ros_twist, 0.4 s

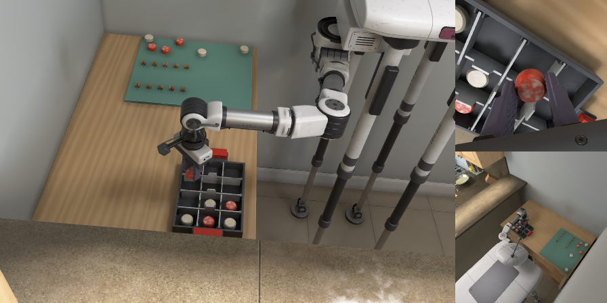R 651 409 92, 0 -1 -100, 70 -72 0, 31. Base. Camera 602 1287 1140, -4 -68 -74, -100 -3 8

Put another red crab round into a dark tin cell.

twist: {linear: {x: 0.003, y: 0.115, z: -0.032}, angular: {x: 0.01, y: 0.00, z: 0.01}}
gripper: {position: 0.030}
cmd_vel: {linear: {x: 0.000, y: 0.000}, angular: {z: 0.000}}
